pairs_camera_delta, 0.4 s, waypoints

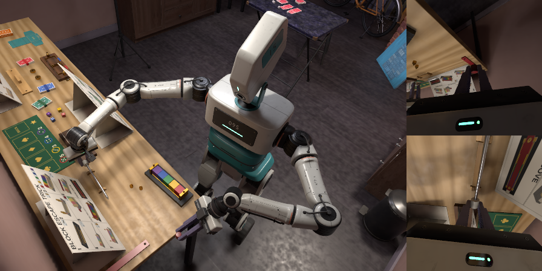R -555 123 1327, -24 46 85, -77 44 -46, 23. L -84 370 1065, -72 61 34, 34 73 -59, 21. Base. Camera 1192, 8 -65 -76

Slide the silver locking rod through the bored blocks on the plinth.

R: position x=+14 y=-8 z=-18 rotation rx=-0.1 ry=+0.3 rz=+0.7 grip=-23 | L: position x=+0 y=+1 z=+1 rotation rx=+0.8 ry=-0.3 rz=+0.0 grip=-21 | base forward=+0 left=+0 turn_left=+0.0
